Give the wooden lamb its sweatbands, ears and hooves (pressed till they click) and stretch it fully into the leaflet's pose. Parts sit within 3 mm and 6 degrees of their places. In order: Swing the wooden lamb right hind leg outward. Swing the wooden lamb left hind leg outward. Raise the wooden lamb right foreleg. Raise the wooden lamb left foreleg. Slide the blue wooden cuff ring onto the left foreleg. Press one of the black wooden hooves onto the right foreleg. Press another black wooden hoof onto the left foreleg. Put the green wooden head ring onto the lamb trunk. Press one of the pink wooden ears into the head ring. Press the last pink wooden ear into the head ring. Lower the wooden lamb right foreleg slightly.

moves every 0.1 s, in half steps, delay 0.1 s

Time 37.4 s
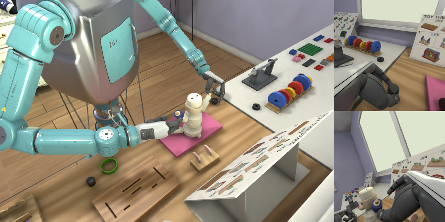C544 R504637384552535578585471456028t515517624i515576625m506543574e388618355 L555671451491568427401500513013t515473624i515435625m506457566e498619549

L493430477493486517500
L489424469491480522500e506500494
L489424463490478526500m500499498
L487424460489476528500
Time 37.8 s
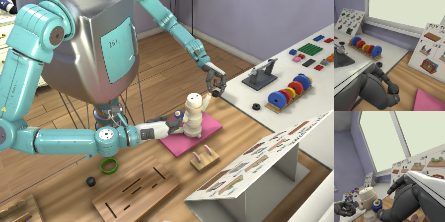C544 R504637384552535578585471456028t515517624i515576625m506543574e388618355 L553656445491562422401485500013t515473624i515435625m507456564e499619547

L487424460487476527500
L486426458487476527500
L483434453489476528500
L480440443489476528500
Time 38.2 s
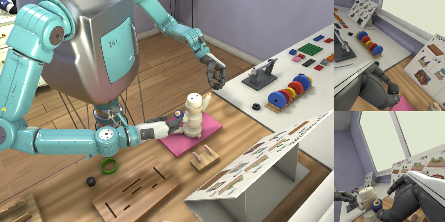C544 R504637384552535578585471456028t515517624i515576625m506543574e388618355 L550641437493554416407467486013t515473624i515435625m507456563e500622541

L479448439490476526500e513520418
L479458439490478524500
L480468443491482522500
L482490459494488513500
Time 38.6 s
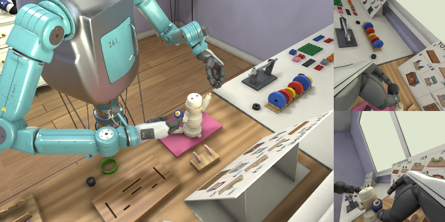C544 R504637384552535578585471456028t515517624i515576625m506543574e388617355 L546631424498546411418448474013t515473624i515435625m507456563e502627524

L483512476
L488514490499500502500
hold
L500502500500500500500
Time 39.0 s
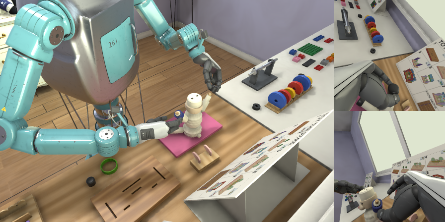C544 R504637384552535578585471456028t515517624i515576625m506543574e388617355 L543631419499544410422444473013t515473624i515435625m507456563e500629516

hold
L500500500
L500500500
L498506499
L494514498
